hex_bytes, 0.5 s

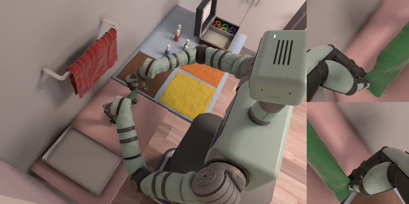R -10 894 601, 12 99 -5, -93 13 35, 0, tips 11 32 105, 18 41 105, 3 44 106. L -98 895 443, 11 99 -8, 80 -13 -59, 0, tips 14 -30 105, 18 -42 106, 3 -40 105. Base. Camera 969, 9 86 51, 99 -11 0

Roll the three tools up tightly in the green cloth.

82770C8E692F7FA801FFF8008008008008008008008008008298F68EE6CC7F37FBFFF800800800800800800800800800800800800
